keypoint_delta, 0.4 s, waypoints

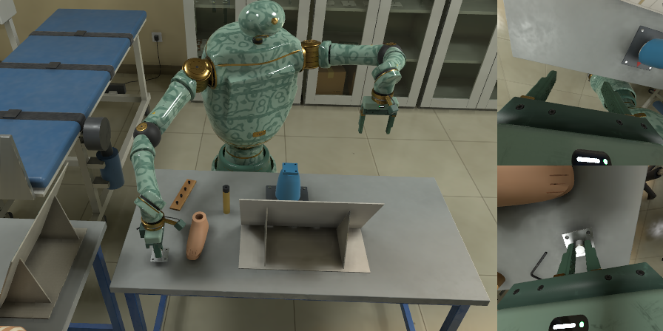R -274 1107 942, 1 100 -1, 5 -1 -100, 18. L 450 865 1290, 0 100 -1, -100 0 3, 85. Base. Camera 1868, 1 62 78, 100 -1 0

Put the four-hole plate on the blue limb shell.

R600420568495499482504500521 L500500500 B500500500
